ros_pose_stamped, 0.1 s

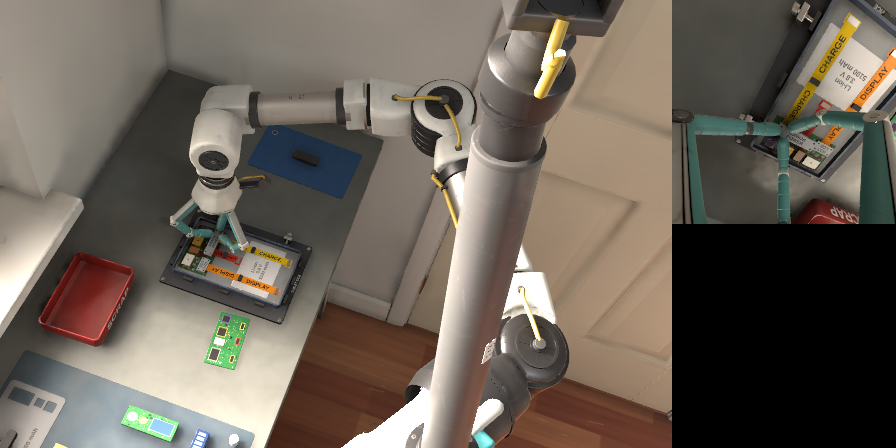R 627 -82 783, 0 0 -100, -54 84 0, 13, tips 0 -11 166, 12 6 167, -12 6 167. Camera -29 344 2037, 37 -42 -83, -62 -77 11
pose: {position: {x: 0.6271, y: -0.0815, z: 0.7831}, orientation: {x: -0.283, y: 0.959, z: 0.000, w: 0.003}}
gripper: {position: 0.0125}
thumb: {thumb_x: 0.0000, thumb_y: -0.0112, thumb_z: 0.1658}
index: {index_x: 0.0119, index_y: 0.0058, index_z: 0.1672}
middle: {middle_x: -0.0120, middle_y: 0.0061, middle_z: 0.1671}

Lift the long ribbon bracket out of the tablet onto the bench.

pose: {position: {x: 0.6282, y: -0.0838, z: 0.7888}, orientation: {x: -0.283, y: 0.959, z: 0.000, w: 0.002}}
gripper: {position: 0.0005}
thumb: {thumb_x: 0.0000, thumb_y: -0.0093, thumb_z: 0.1649}
index: {index_x: 0.0073, index_y: 0.0038, index_z: 0.1647}
middle: {middle_x: -0.0074, middle_y: 0.0041, middle_z: 0.1646}
